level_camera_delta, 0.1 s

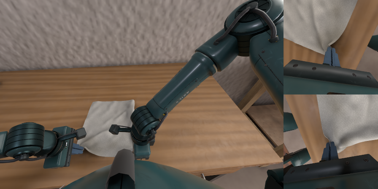R -17 482 183, -12 99 1, -10 -2 99, 2. L -233 469 180, 14 96 25, 11 24 -96, 2. Base. Head -7 45. Camera 1296, 0 70 71, 100 0 0

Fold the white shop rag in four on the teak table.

R500503500500500500503 L500500500500500500502
